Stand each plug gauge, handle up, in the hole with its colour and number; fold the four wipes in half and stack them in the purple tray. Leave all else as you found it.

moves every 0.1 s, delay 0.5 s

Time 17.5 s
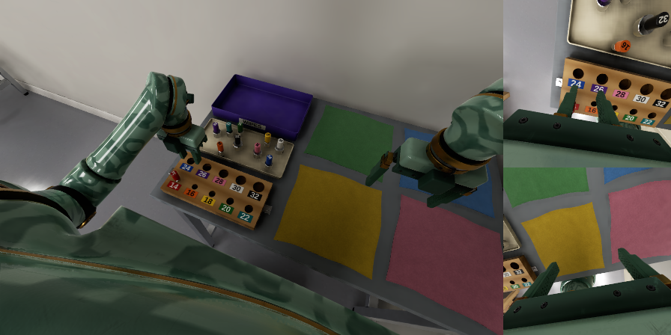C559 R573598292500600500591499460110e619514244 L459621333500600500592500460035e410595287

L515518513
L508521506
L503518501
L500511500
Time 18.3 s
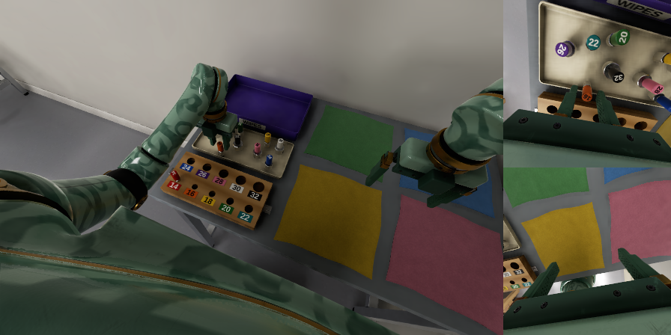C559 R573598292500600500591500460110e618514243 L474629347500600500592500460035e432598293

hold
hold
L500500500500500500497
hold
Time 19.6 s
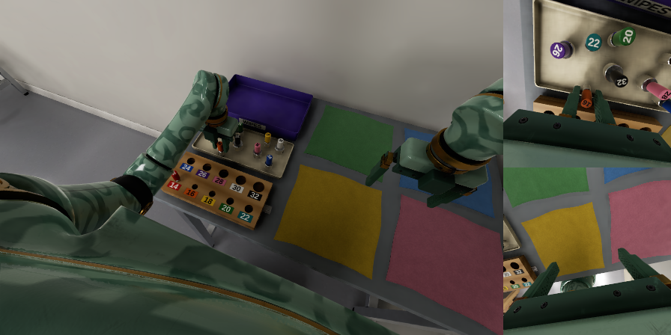C559 R573598292500600500591500460110e619514243 L474631347500600500592500460026e433599291

L500499500
L500499500500500500497
hold
L500499499500500500497
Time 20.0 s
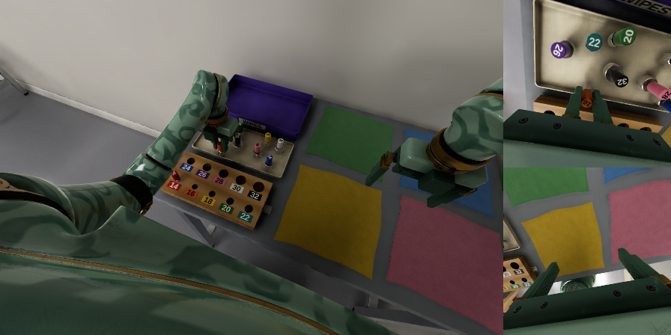C559 R573598292500600500591500460110e619514243 L474631347500600500592500460020e433599291

L500500499500500500497
hold
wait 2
L500494500
L499489500e491494508
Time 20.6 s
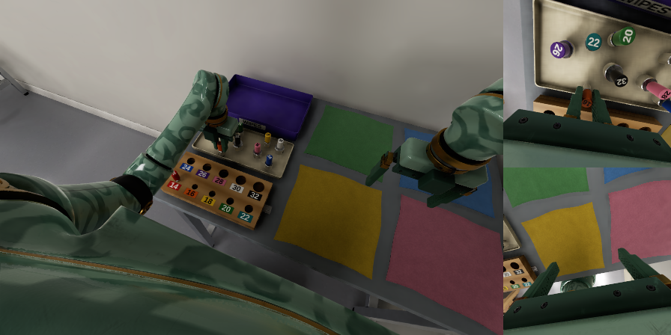C559 R573598292500600500591500460110e619514243 L474631347500600500592500460017e433599291

L498482497e485491511
L496478493e481490511
L492483483
L487490474
L484495470
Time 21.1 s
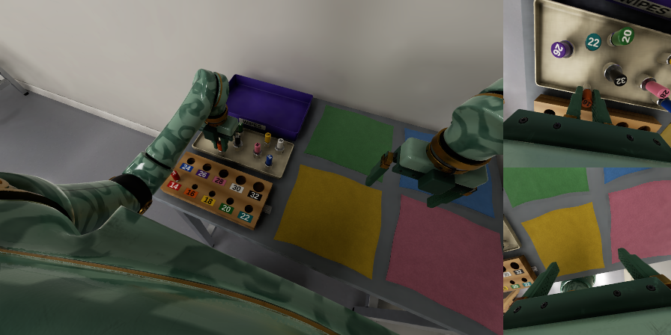C559 R573598292500600500591500460110e618514243 L474629347500600500592500460017e432598292

L483498469
L484499468
L484500468
L483500468
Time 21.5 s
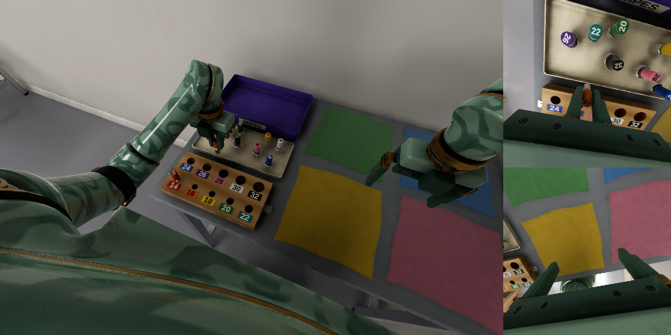C559 R573598292500600499591500460110e618514243 L471622340500600501592500460017e422595293

L484500469
L486504474
L489509481
L495510490
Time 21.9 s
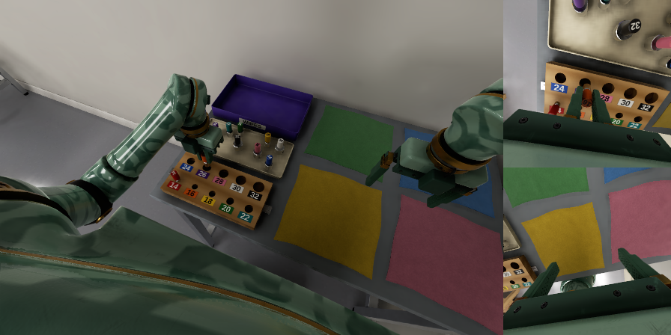C559 R573598292500600500591500460110e619514243 L464622327500600501592500460017e412596285

L498508496
L500505499
L500504500
hold
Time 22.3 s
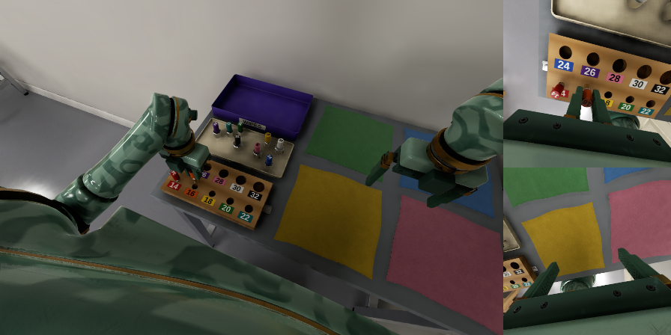C559 R573597292500600500591500460110e619514244 L458624316500600500592500460017e406597274

L499504500
hold
L500504500
hold
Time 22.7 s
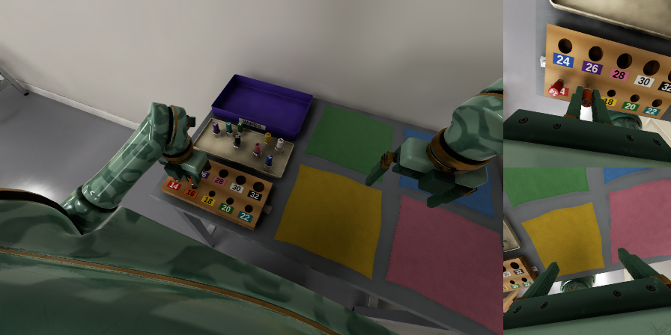C559 R573597292500600500591500460110e619514244 L458626316500600500592500460018e406599272

hold
hold
L500500500
L499498499
L499497498
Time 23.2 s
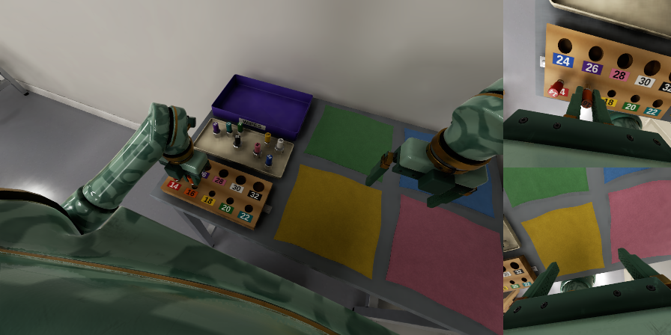C559 R573598292500600500591500460110e618514244 L458626316500600500592500460017e407599272

L499497497
hold
L500499498
L500500499
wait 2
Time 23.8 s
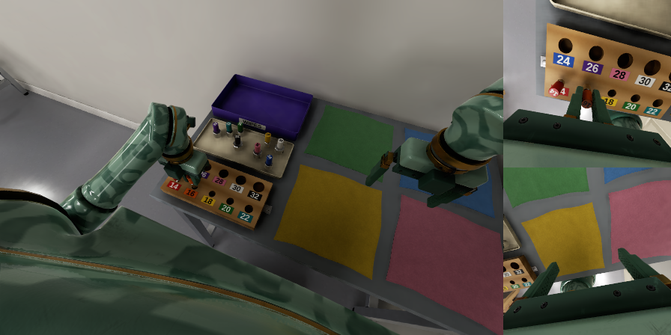C559 R573597292500600500591500460110e619514243 L458625315500600500592500460017e406598272

hold
hold
L500500499
hold
L500501499
